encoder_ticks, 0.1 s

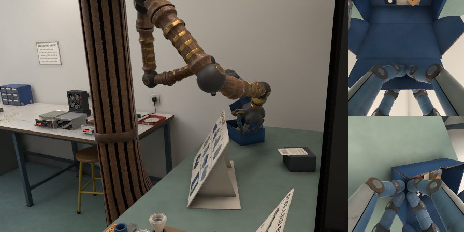R joints 53 42 -103 86 70 -63 -21, 565 -46 96, -9 51 -85, 59 72 37, 11, tips 0 -16 179, 16 0 179, 0 15 179, -16 0 179. L joints -76 -15 39 122 -26 -79 4, 596 101 264, 72 13 -68, -60 61 -52, 14, tips 0 13 179, 12 0 179, -2 -21 179, -21 -2 180. Torso joints 615. Base. Camera 36 -1544 629, 9 96 -27, 99 -11 -5
2648,2522,875,3025,2849,1334,1811,11,0,-16,179,16,0,179,0,15,179,-16,0,179,1180,1882,2492,3435,1748,1151,2089,14,0,13,179,12,0,179,-2,-21,179,-21,-2,180,615,0,0,2048

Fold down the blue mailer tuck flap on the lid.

2640,2519,872,3013,2833,1342,1817,11,0,-16,179,10,-3,177,-8,15,178,-16,0,179,1162,1824,2428,3408,1631,1219,2226,0,0,7,179,6,0,179,0,-19,179,-20,0,179,614,0,0,2048
